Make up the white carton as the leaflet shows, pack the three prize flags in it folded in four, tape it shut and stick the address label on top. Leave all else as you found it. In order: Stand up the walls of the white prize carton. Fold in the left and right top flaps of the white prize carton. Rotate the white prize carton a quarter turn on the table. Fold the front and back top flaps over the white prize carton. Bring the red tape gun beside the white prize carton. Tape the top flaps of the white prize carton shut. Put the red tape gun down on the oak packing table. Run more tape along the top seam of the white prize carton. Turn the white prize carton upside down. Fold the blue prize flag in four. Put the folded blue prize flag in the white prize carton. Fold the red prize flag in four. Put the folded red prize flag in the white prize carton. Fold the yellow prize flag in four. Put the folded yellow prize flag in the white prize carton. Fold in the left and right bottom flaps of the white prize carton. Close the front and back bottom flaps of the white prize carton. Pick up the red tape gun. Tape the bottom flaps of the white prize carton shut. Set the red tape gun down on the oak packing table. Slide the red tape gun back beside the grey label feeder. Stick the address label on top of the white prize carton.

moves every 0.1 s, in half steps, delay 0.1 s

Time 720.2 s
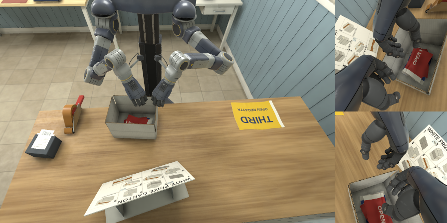C557 R471669377500598520564516425026t515526625i521567625m504567625r487567622l473569610e400666412 L495669377500598520564484575025t515474624i521433625m504434625r487433622l472431609e575643420

B494555503
B494558503
B494560504
B494562504
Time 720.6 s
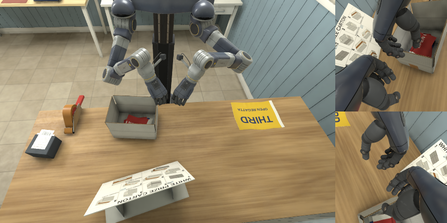C557 R501669380500598520565516426026t515526625i521567625m504567625r487567622l473569610e432666414 L525669380500598520563484576025t515474624i521433625m504434625r487433622l472431609e607643424

B493565504
B493566504
B493567504
B493568504
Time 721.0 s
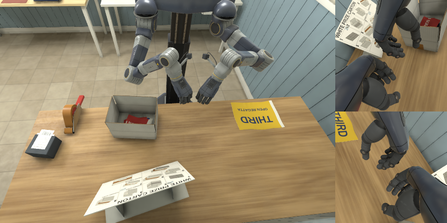C557 R528669383500598520566516427026t515526625i521567625m504567625r487567622l473569610e455666416 L552669384499598520563484576025t515474624i521433625m504434625r487433622l472431609e629643428

B493568504
B493567504
B493567504
B493566504
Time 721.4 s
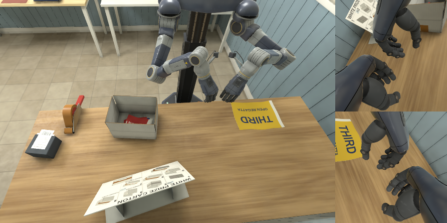C557 R560669387499598520567516427026t515526625i521567625m504567625r487567622l473569610e486666419 L584669388499598520562484577025t515474624i521433625m504434625r487433622l472431609e660643433

B493564504
B493561503
B494559503
B494556503
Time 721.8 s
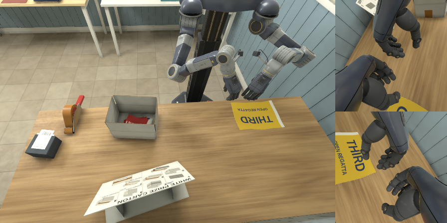C557 R590669391499598520568516428026t515526625i521567625m504567625r487567622l473569610e516666422 L614669392499598520561485578025t515474624i521433625m504434625r487433622l472431609e690643438

B494553503
B495550503
B495546503
B496541503
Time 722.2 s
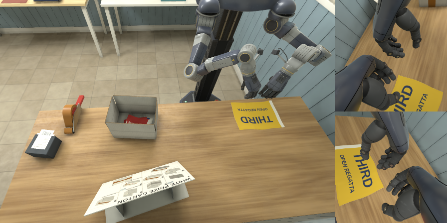C557 R614669395499598520568516429026t515526625i521567625m504567625r487567622l473569610e541666425 L638669396499598520560485578025t515474624i521433625m504434625r487433622l472431609e714643443

B496537502
B497533502
B497527502
B498522501
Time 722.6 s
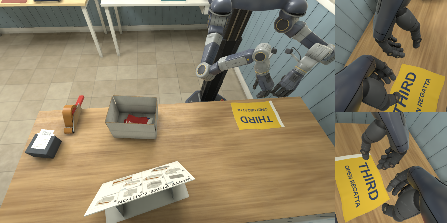C557 R632669397498598520569516429026t515526625i521567625m504567625r487567622l473569610e561666428 L656669399498598520559485579025t515474624i521433625m504434625r487433622l472431609e734643447

B498517501
B499511501
B499505500
hold
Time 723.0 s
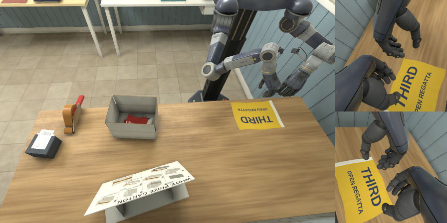C557 R638669398498598520569516429026t515526625i521567625m504567625r487567622l473569610e566666428 L662669400498598520559485579025t515474624i521433625m504434625r487433622l472431609e740643448

hold
hold
hold
hold
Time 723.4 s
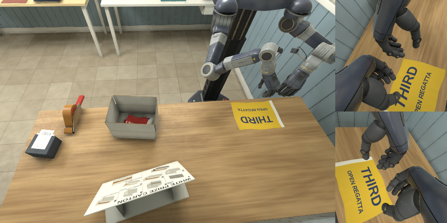C557 R637669398499598520569516429026t515526625i521567625m504567625r487567622l473569610e566666429 L661669400499598520559484579025t515474624i521433625m504434625r487433622l472431609e740643448

R506520518496486498500t500497500i500503500m500503500r500503500l500503500 L512518489497514502500t500503500i500497500m500497500r500497500l500497500
R510540533494472495500 L518538474492526503500
R511548537494468495500r500503500 L520546470492530503500m500497500l500497500
R512546536492468496500 L523546470492530503500
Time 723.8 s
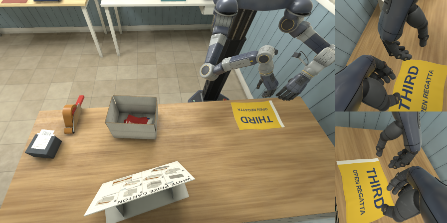C557 R639675402498599517578512439031t515524625i521570625m504570625r487570622l473572610e565670432 L664674396499598517569488571030t515476624i521431625m504431625r487430622l472428609e740647450

R512546536491468494500 L523544470491530504500
R512546536492470493500 L523544470491530504500
R514546537494470495500 L523544470490530503500
R514548535492468496500 L520546470490530503500e490514497
